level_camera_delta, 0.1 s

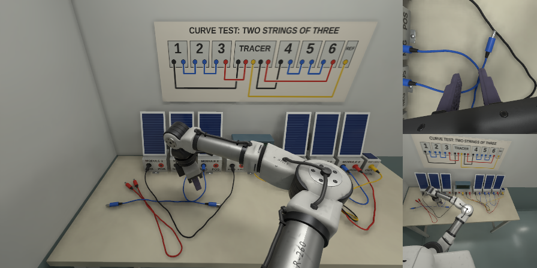R -19 481 474, 23 97 10, 35 1 -94, 29. Base. Head 0 30. Camera 568, 0 50 87, 100 0 0

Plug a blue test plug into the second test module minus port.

R541512477499533500500 B500500500 E501500
